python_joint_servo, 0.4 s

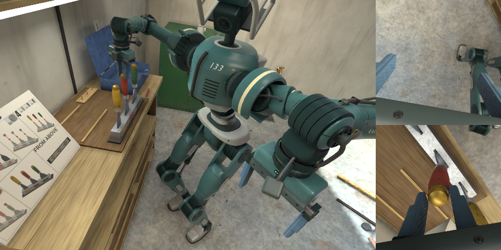R joints 122 84 -107 131 -78 100 -157, 309 -331 1034, 0 -1 -100, -42 91 -1, 31. L joints 26 112 -11 108 114 -99 13, 310 471 1123, 0 0 -100, 0 -100 0, 110. Torso joints 391. Base. Camera 608 551 1481, -50 -61 -61, -83 55 13
right.servo_j([2.131, 1.466, -1.860, 2.295, -1.357, 1.740, -2.743])
right.gripper.move(0.031)
left.servo_j([0.456, 1.958, -0.195, 1.884, 1.994, -1.724, 0.219])
left.gripper.move(0.110)
torso.move(0.391)
base.move(0.000, 0.000, 0.000)

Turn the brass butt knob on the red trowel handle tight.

right.servo_j([2.089, 1.467, -1.815, 2.299, -1.356, 1.745, -1.960])
right.gripper.move(0.000)
left.servo_j([0.454, 1.957, -0.194, 1.883, 1.994, -1.724, 0.219])
